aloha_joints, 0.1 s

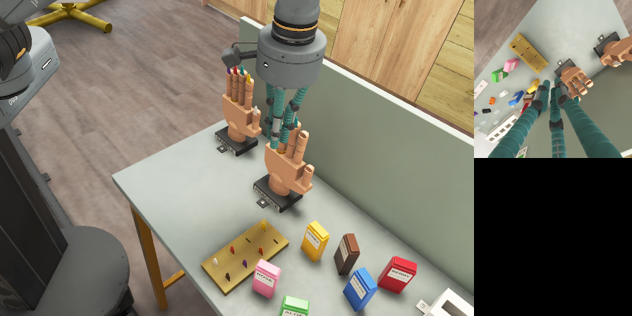R joints 27 -32 46 63 -24 85 -67, 661 -32 246, 0 0 -100, -73 68 0, 13. Torso joints 829. Base. Camera 625 -529 682, -5 70 -71, 99 11 4
[0.476, -0.561, 0.799, 1.095, -0.425, 1.478, -1.166, 0.10, 0.829, 0.000, 0.000, 0.000]

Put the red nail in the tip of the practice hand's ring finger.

[0.590, -0.637, 0.803, 1.253, -0.350, 1.278, -1.133, 0.10, 0.829, 0.000, 0.000, 0.000]
